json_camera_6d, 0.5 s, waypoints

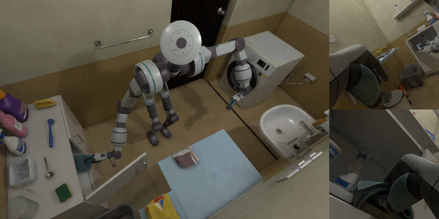R -678 464 1484, -92 38 10, -28 -46 -84, 3, tips 23 48 152, 30 73 155, 6 70 154. L 619 -19 1637, -48 81 33, 45 -9 89, 24, tips 21 -36 153, 30 -80 154, 6 -81 154. Base. Camera 2055, 6 -57 -82
{"right": {"position": [-0.678, 0.464, 1.484], "rotation": [0.270, 0.804, -0.531, -0.281, -0.461, -0.841], "gripper": 0.003, "thumb": [0.023, 0.048, 0.152], "index": [0.030, 0.073, 0.155], "middle": [0.006, 0.070, 0.154]}, "left": {"position": [0.619, -0.019, 1.637], "rotation": [-0.747, -0.580, 0.325, 0.455, -0.089, 0.886], "gripper": 0.024, "thumb": [0.021, -0.036, 0.153], "index": [0.030, -0.080, 0.154], "middle": [0.006, -0.081, 0.154]}, "base": [0.000, 0.000, 0.000]}

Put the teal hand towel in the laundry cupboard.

{"right": {"position": [-0.760, 0.489, 1.457], "rotation": [0.266, 0.806, -0.530, -0.443, -0.386, -0.809], "gripper": 0.000, "thumb": [0.024, 0.071, 0.143], "index": [0.029, 0.054, 0.148], "middle": [0.006, 0.063, 0.150]}, "left": {"position": [0.619, -0.019, 1.637], "rotation": [-0.747, -0.580, 0.325, 0.454, -0.089, 0.886], "gripper": 0.024, "thumb": [0.021, -0.036, 0.153], "index": [0.030, -0.081, 0.154], "middle": [0.006, -0.081, 0.154]}, "base": [0.000, 0.000, 0.000]}
